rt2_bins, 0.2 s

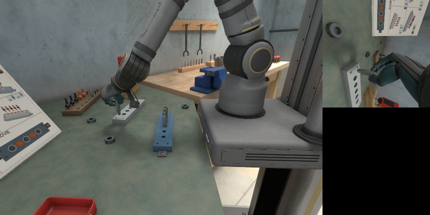R 481 -23 959, 3 -70 -71, 100 5 0, 10, tips 13 27 104, 20 50 106, 5 50 105. Base. Camera 262 509 1167, 10 -91 -39, -100 -9 -4

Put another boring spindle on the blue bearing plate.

0 90 146 129 129 128 110 255 128 128 128 128 128 128 128 128 128 128 128 128
